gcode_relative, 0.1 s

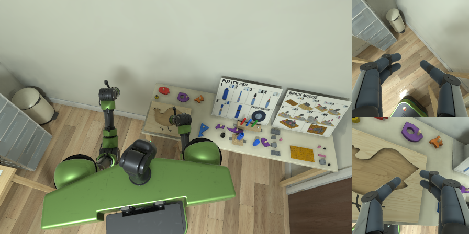R 549 -245 860, 55 -32 -77, -7 -94 34, 39, tips 0 -28 146, 12 27 147, -12 27 147. L 697 221 992, 41 49 -77, 49 -83 -27, 39, tips 0 29 145, 12 -27 146, -12 -27 146. Base. Camera -128 -58 2176, 45 -11 -88, -16 -99 4

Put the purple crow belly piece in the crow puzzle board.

T1 G91 G1 X-0.1 Y-13.6 Z0.7 A0.4 B1.1 C4.0 S39.0
